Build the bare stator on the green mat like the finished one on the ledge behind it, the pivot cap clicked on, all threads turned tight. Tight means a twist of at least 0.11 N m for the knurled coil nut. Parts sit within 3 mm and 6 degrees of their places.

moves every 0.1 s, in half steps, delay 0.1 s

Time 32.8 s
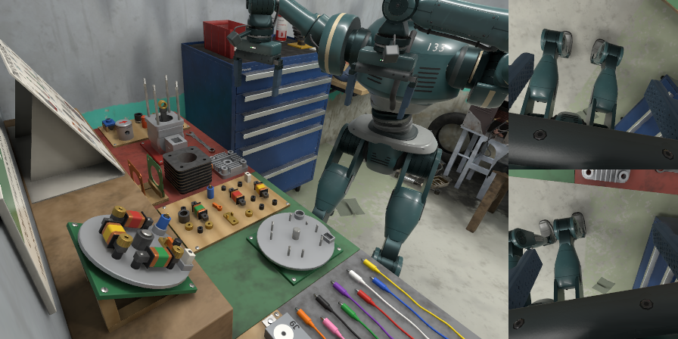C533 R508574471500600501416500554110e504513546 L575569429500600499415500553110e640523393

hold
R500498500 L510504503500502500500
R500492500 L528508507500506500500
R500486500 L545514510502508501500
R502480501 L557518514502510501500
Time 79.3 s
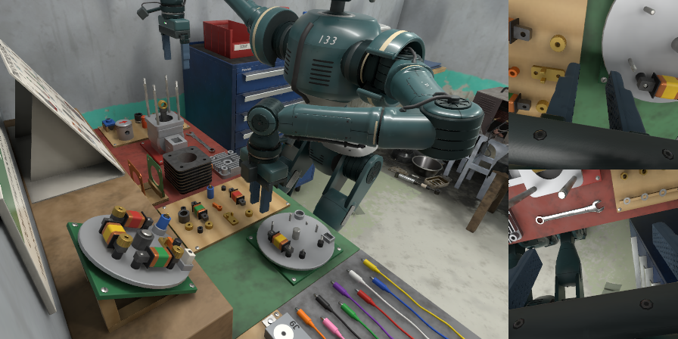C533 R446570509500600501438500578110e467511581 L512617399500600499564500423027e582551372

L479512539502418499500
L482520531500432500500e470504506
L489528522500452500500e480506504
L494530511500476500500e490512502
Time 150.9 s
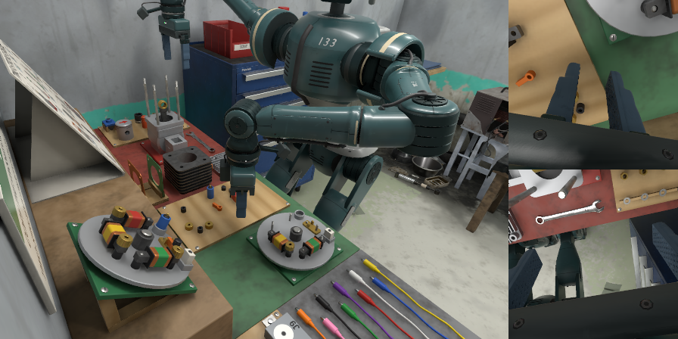C533 R446570509500600501438500578110e468512581 L497616394501600500497500400027e568551374

L406502540501542502500
L409504541501542502500
L411506540499540503500
L421516534499536503500
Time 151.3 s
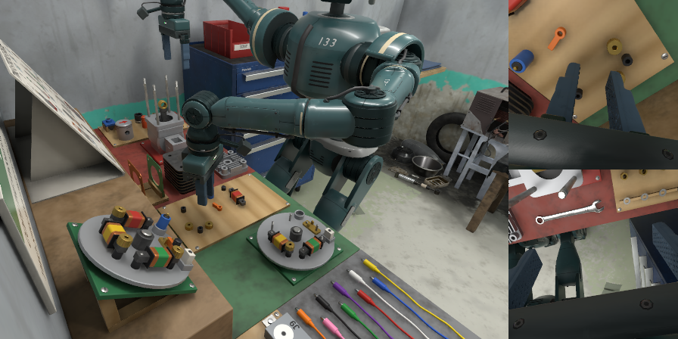C533 R446570509500600501438500578110e468512581 L479617402501600500470501405027e553552381

L437526525500530500500
L457532515500520500500
L479532506
L494524500499502503500
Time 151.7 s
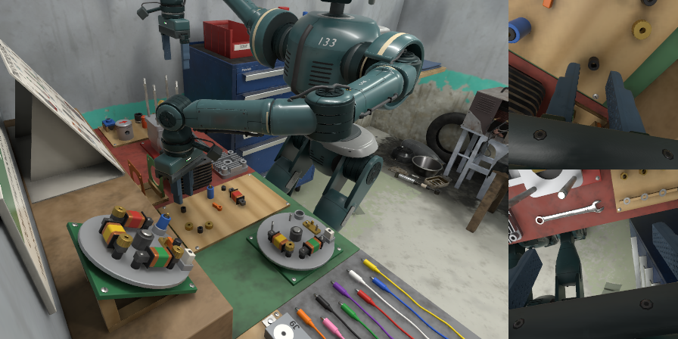C533 R446570509500600501438500578110e468512581 L467622407501600500452500412027e539556391

L500512500
hold
hold
L502504499
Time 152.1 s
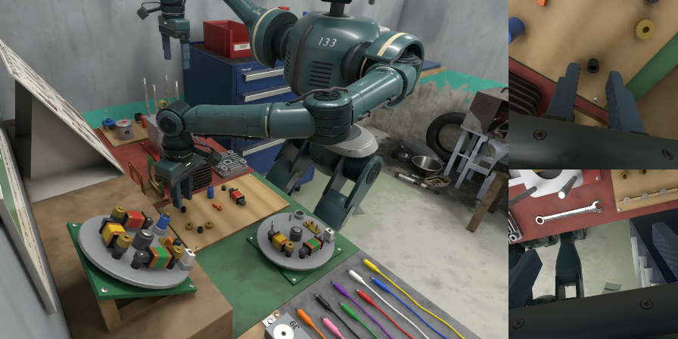C533 R446570509500600501438500578110e468512581 L467625407500600500451500413027e539557391

L500510500
L500516500
L500520500
L500520500
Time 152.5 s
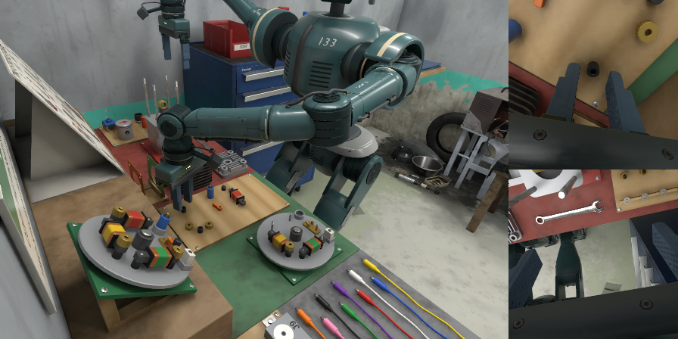C533 R446570509500600501438500578110e468512581 L467628407500600500451500413027e539559392

L500520500
L500514500
L500508500
L500504500
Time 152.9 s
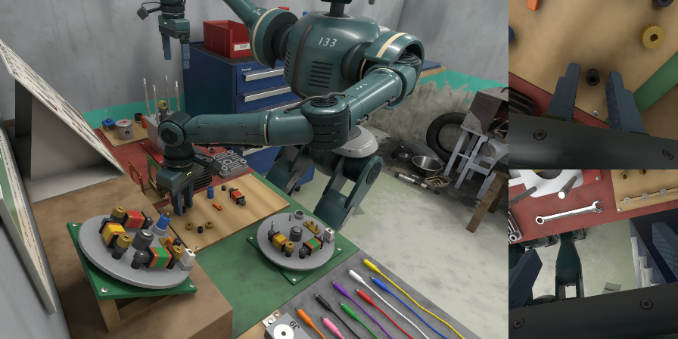C533 R446570509500600501438500578110e468512581 L467631407500600500451500413027e539560392

hold
hold
hold
L500500500500500500473
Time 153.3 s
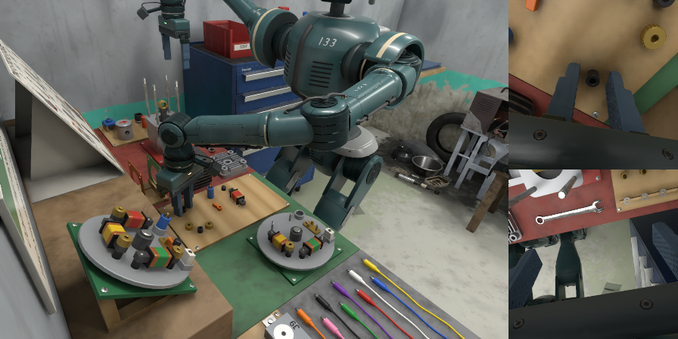C533 R446570509500600501438500578110e468512581 L467631407500600500451500413027e539561392

hold
hold
hold
hold
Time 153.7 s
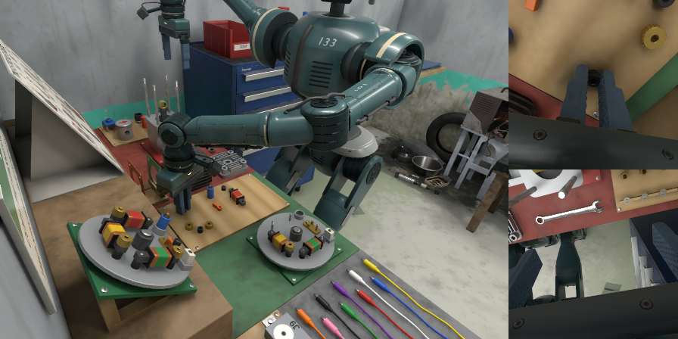C533 R446570509500600501438500578110e468512581 L467631407500600500451500413012e539561392

hold
L500490500
L502474499
L510452498500502500500
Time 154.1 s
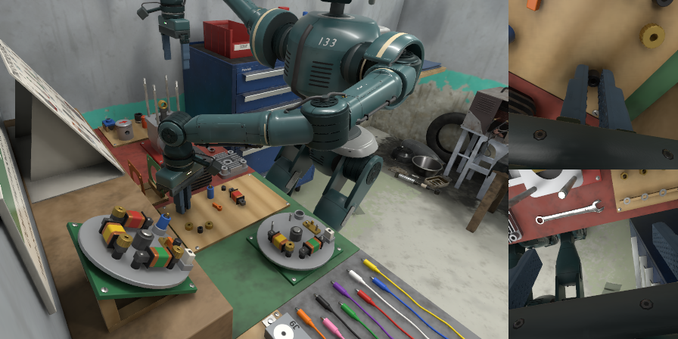C533 R446570509500600501438500578110e468512581 L467630407500600500451500413012e539560392

L521430494500506500500e521454477
Re500500500 L543428485500512500500e540454465
L570440476501520497500
L588460471502524499500
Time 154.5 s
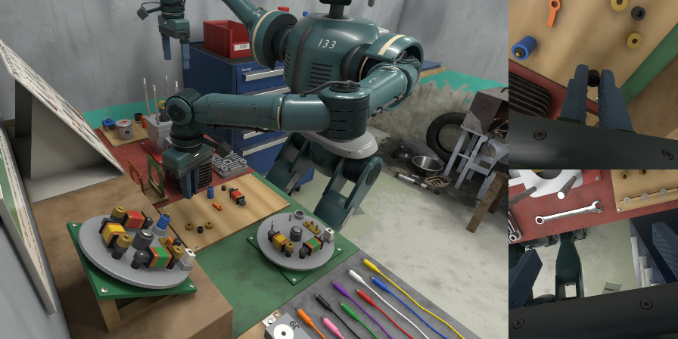C533 R446569509500600500438500578110e468512581 L476614404500600500443500418012e548550384

L598484469500526500500
L599494467500528500500
L601500466499528498500
L601502466499528498500
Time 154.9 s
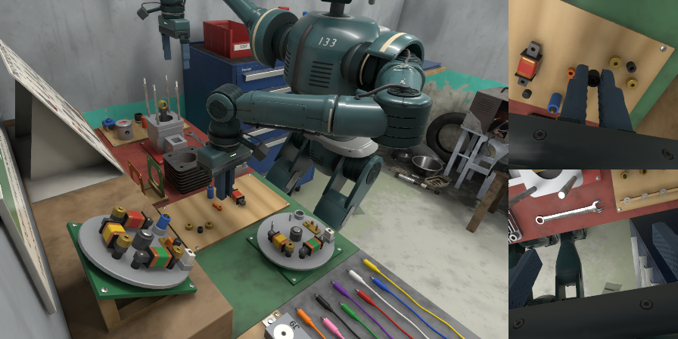C533 R446570509500600501438500578110e468512581 L498612397499600500428499431012e569549374

L601504466499528498500
L591508470499526498500
L574514474499522498500
L549522482502514499500
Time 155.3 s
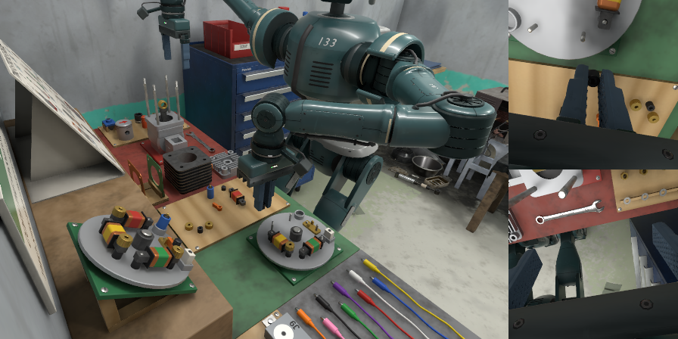C533 R446570509500600501438500578110e468512581 L517613391500600499416499446012e589550371

L523530493502506499500e520506501
L504524499e498504501
L498510501e496502500
Le498500501
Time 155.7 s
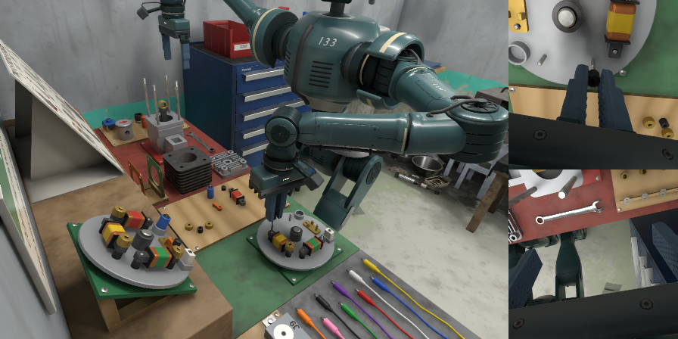C533 R446570509500600501438500578110e468512581 L520618390500600500414500449012e592551371

L500500500
hold
hold
L497504499
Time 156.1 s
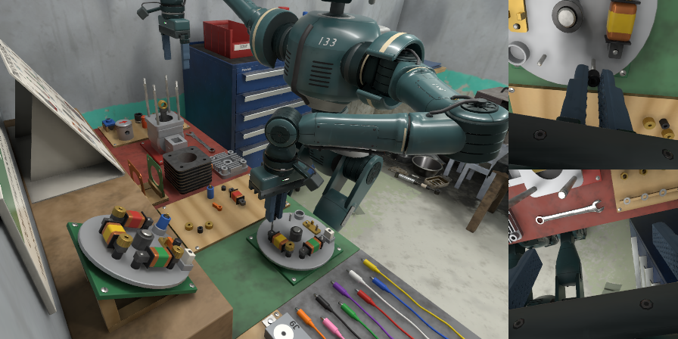C533 R446570509500600501438500578110e468512581 L520618390500600500414500448012e592551371

L497508499
L500510500
L500510500
L500510500
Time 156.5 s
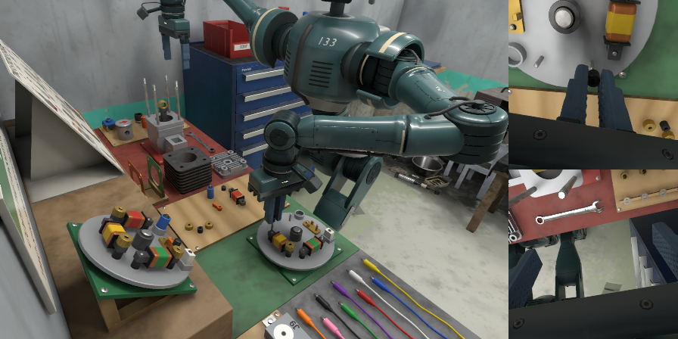C533 R446570509500600501438500578110e468512581 L520620390500600500414500448012e592552371

L500512500
L500516500
L499526498
L499524498
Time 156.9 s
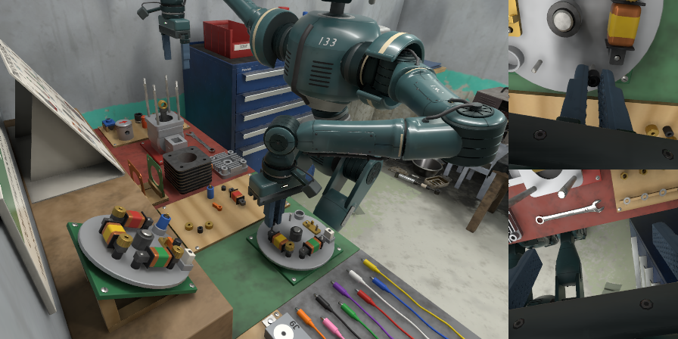C533 R446570509500600501438500578110e468512581 L520623390500600500414500448012e591553371

L500520500
L499514498
L499508498
hold
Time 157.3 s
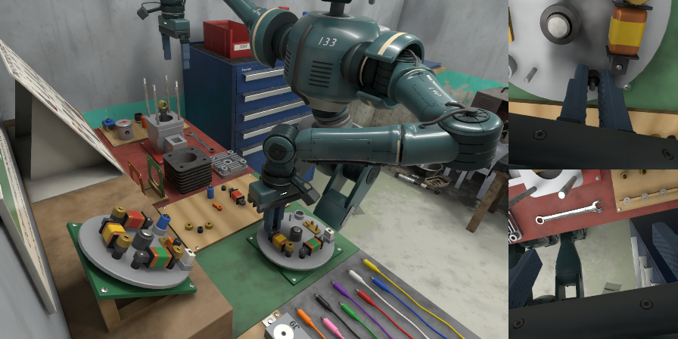C533 R446570509500600501438500578110e468512581 L520626390500600501414500449012e591555371

hold
hold
L499500498498500501515
hold
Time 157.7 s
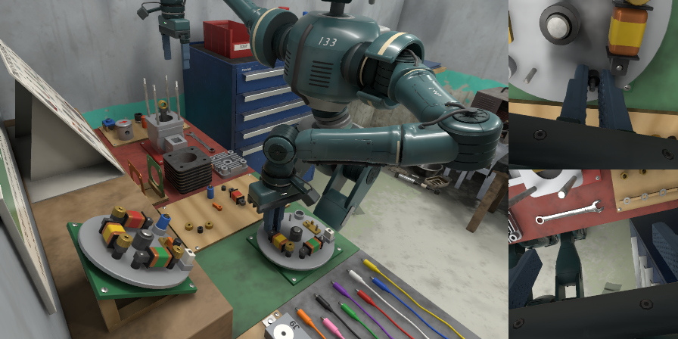C533 R446570509500600501438500578110e468512581 L520627390500600501414500449012e591555371

hold
L501500502
L501490502
L500472500
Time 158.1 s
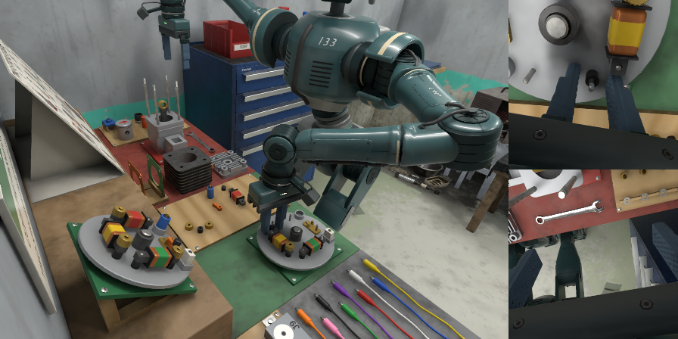C533 R446570509500600501438500578110e468512581 L520626390500600500414500449027e591554371

L487460501500486500500
L469460504500460500500
L449470508502436499500
L434484512502418499500e433492505
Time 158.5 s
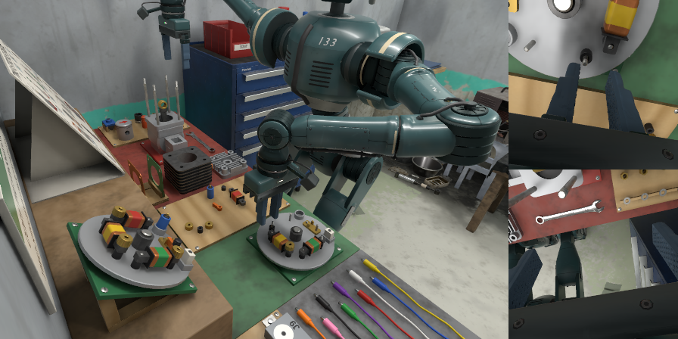C533 R446570509500600501438500578110e468512581 L514618390500600500432500427027e586552371

L425494511500410500500e426494508
L425500511500406500500e425498513
L425502511500406500500
L426502510500406500500
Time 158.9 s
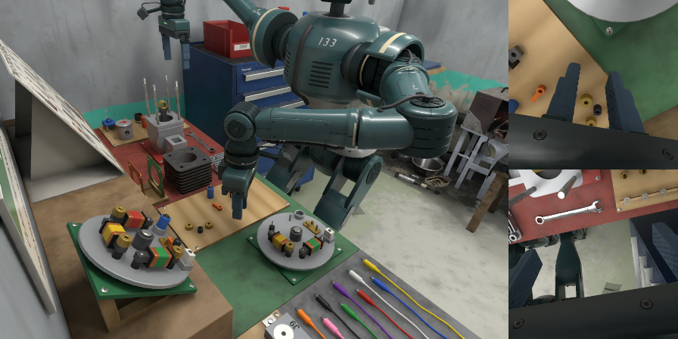C533 R446570509500600501438500578110e468512581 L499617392500600500486500401027e573551373

L434510512500414500500
L444520510500426500500
L459526506500448500500
L479530502500474500500
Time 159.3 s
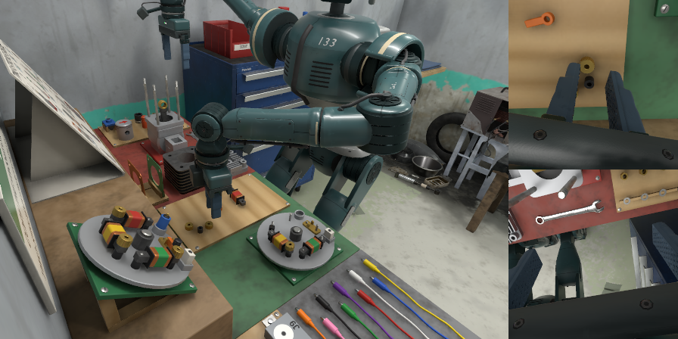C533 R446570509500600501438500578110e468512581 L485621394501600500548500412027e557554379

L494524500499490503500
L499512498
hold
L500500500
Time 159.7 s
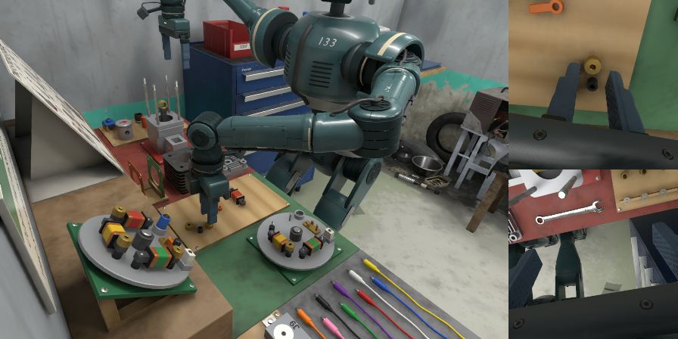C533 R446570509500600501438500578110e468512581 L484625394500600500552500414027e556556379

hold
hold
L501504502
L499510503
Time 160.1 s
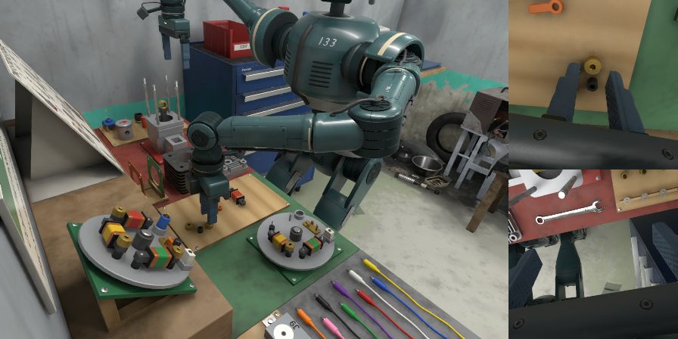C533 R446570509500600501438500578110e468512581 L484625394500600500551500414027e556556379

L500516500
L500518500
L500518500
L500516500
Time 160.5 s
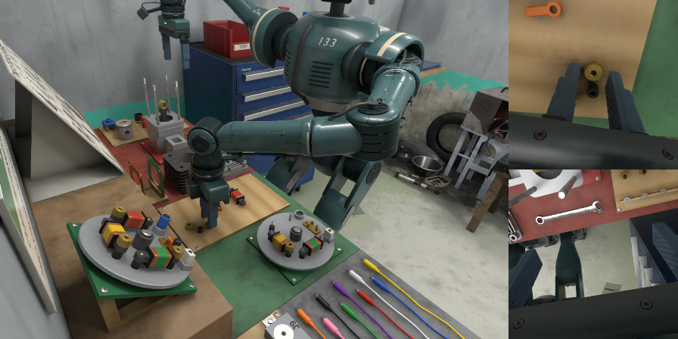C533 R446570509500600501438500578110e468512581 L484628395500600500551500414027e556558380

L500514500
L500510500
hold
hold
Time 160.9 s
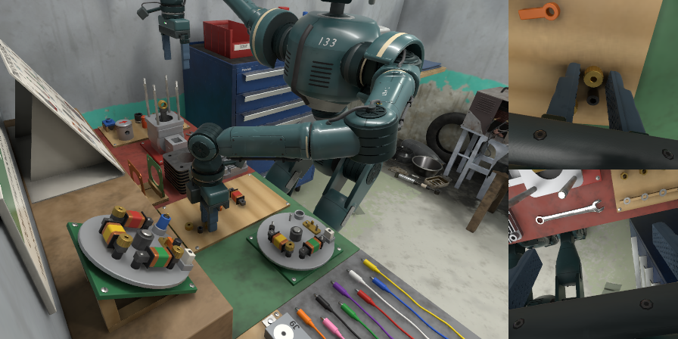C533 R446570509500600501438500578110e468512581 L484631395500600500551500414027e556559380

hold
L500500500500500500473
hold
hold
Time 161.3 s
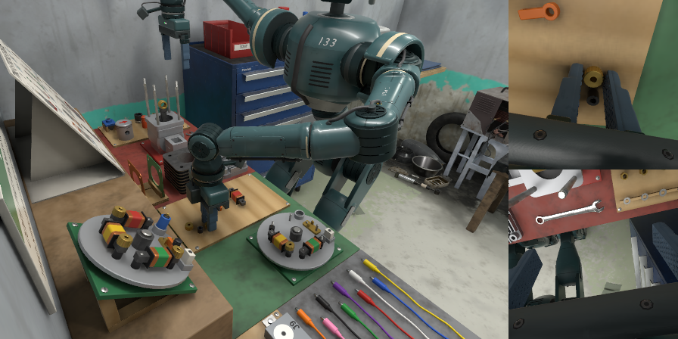C533 R446570509500600501438500578110e468512581 L484631395500600500551500414017e556559380

hold
L500490500
L500474500
L504454499500496500500
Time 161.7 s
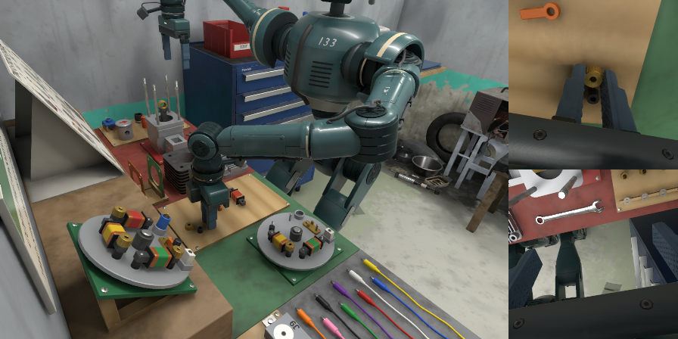C533 R446570509500600501438500578110e468512581 L484629395500600500551500414017e556559380

L512436497500488500500
L529430492502470499500
L555440486501446497500
L572460482499430498500
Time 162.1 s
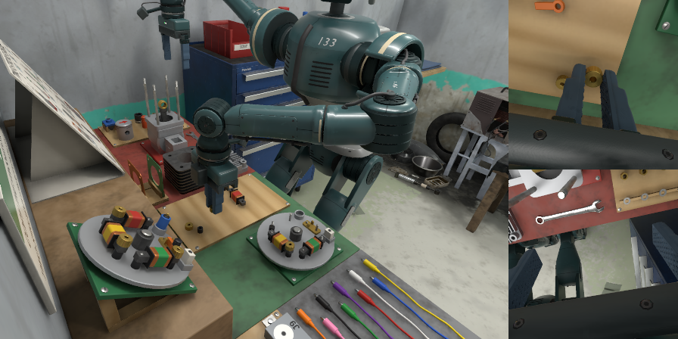C533 R446570509500600501438500578110e468512581 L491614393500600500570500429017e563551376

L581478480500420500500e581480476
L585492481502416499500
L585498481501414497500
L584500479501412497500
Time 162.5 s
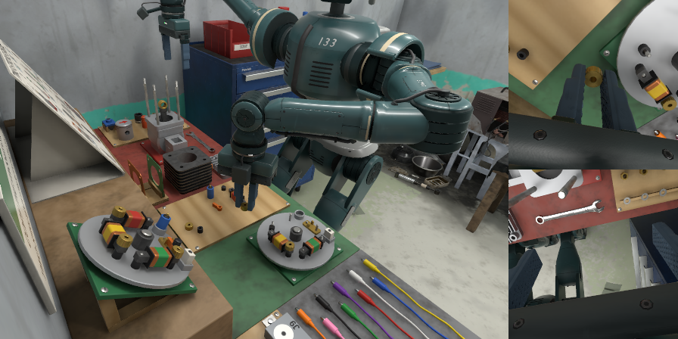C533 R446570509500600501438500578110e468512581 L507611389499600500597501475017e577549372

L586500478499412498500
L586500478500414500500
L584500479500414500500
L582502480502414499500
